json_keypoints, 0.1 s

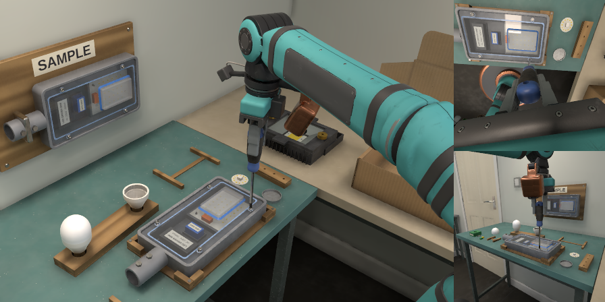R 425 -20 215, 0 0 -100, 63 -78 0, 31. Camera -263 468 751, 71 -43 -55, -49 -87 5
{"arm": {"points": [425.3, -20.2, 334.8, 408.7, -0.1, 214.9, 441.0, -39.9, 214.7]}}

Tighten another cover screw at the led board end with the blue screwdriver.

{"arm": {"points": [425.2, -19.7, 334.8, 404.3, -14.8, 214.9, 444.9, -24.9, 214.7]}}
